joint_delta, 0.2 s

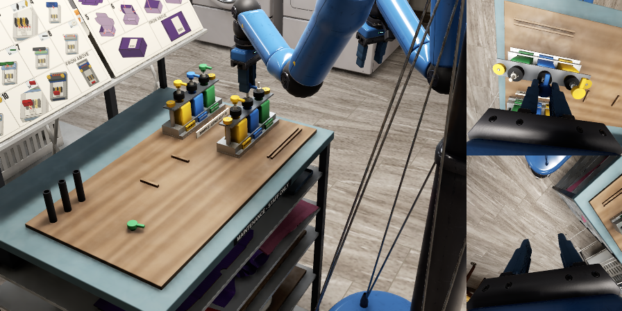R joints 28 -18 139 0 -112 0, 301 -336 205, 14 -8 -99, 48 88 -1, 53. L joints -29 27 82 0 -108 34, 527 -26 182, 0 1 -100, -10 100 0, 24. Torso joints 844. Base. Camera -419 1220 941, 53 -66 -54, -79 -61 -3

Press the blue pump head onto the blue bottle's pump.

R500501498500500500500 L500499488500513503491 B500500500
